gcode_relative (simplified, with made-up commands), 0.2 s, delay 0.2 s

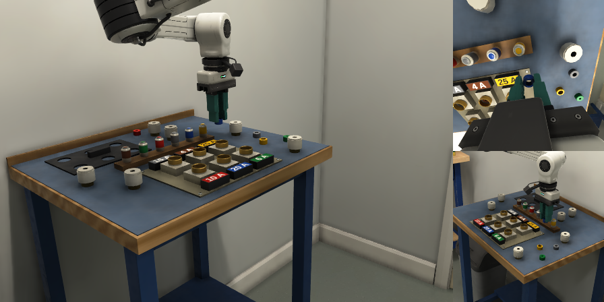R 591 -288 79, 0 -1 -100, -53 -85 1, 21. Base. Camera 334 826 373, 20 -93 -32, -98 -20 -3

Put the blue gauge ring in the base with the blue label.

G91 G1 X-14.6 Y54.0 Z-3.1 A0.0 B0.0 C0.0 S14.1
